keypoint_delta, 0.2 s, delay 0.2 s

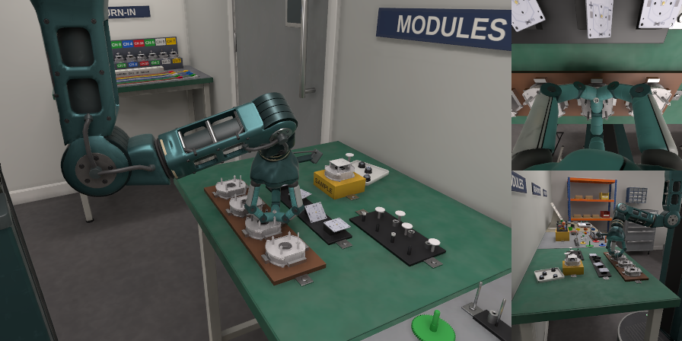R 30 403 641, 1 100 0, -9 1 -100, 0, tips 0 -8 137, 5 3 136, -7 4 137. Base. Camera 429, -1 42 91, 100 2 0

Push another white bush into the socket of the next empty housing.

R495514503498500500498500500t500502499i498499499m504498499
